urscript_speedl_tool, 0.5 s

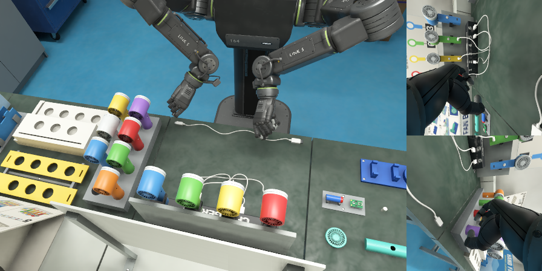R -181 804 640, -62 77 15, -25 -1 -97, 13, tips 14 21 91, 14 58 92, 6 37 62, -8 33 56, -18 33 50. L 132 787 502, 46 77 -44, 68 1 73, 16, tips 14 -19 90, 14 -59 92, 5 -36 62, -8 -34 55, -18 -32 50. Base. Camera 1701, -8 83 54, 99 10 0

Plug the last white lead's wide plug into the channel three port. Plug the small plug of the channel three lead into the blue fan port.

speedl(in_tool([0.000, 0.000, 0.000, 0.00, 0.00, 0.00]), a=5) # right
rq_move(213) # right
set_thumb([0.000, 0.000, 0.000]) # right
set_index([0.000, 0.000, 0.000]) # right
set_middle([0.000, 0.000, 0.000]) # right
set_ring([0.000, 0.000, 0.000]) # right
set_little([0.000, 0.000, 0.000]) # right
speedl(in_tool([-0.040, 0.125, 0.061, -0.42, 0.01, -0.50]), a=5) # left
rq_move(205) # left
set_thumb([0.000, 0.000, 0.000]) # left
set_index([0.000, 0.000, 0.000]) # left
set_middle([0.000, 0.000, 0.000]) # left
set_ring([0.000, 0.000, 0.000]) # left
set_little([0.000, 0.000, 0.000]) # left
set_base([0.000, 0.000, 0.000])
